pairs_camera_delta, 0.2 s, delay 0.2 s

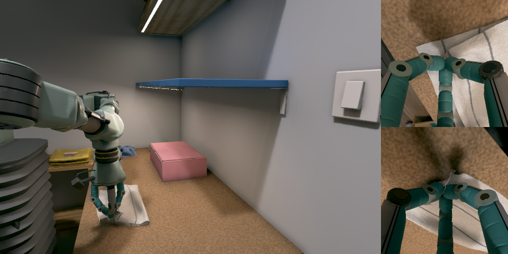R -224 236 664, -1 98 18, -47 -16 87, 0, tips 0 -10 146, 5 3 143, -6 6 144. L -294 207 858, -1 99 17, 83 -9 55, 0, tips 0 8 143, 8 -3 143, -6 -2 143. Base. Camera 385, 1 -99 -17

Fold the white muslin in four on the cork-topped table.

R: position x=-3 y=+6 z=+0 rotation rx=-0.1 ry=+0.0 rz=+0.0 thumb thumb_x=+0 thumb_y=+15 thumb_z=-8 index index_x=-14 index_y=-9 index_z=-10 middle middle_x=+16 middle_y=-11 middle_z=-11 | L: position x=-4 y=+5 z=+1 rotation rx=+0.0 ry=+0.2 rz=+0.2 grip=+11 thumb thumb_x=+0 thumb_y=-16 thumb_z=-10 index index_x=-22 index_y=+12 index_z=-16 middle middle_x=+20 middle_y=+10 middle_z=-16 | base forward=+0 left=+0 turn_left=+0.0
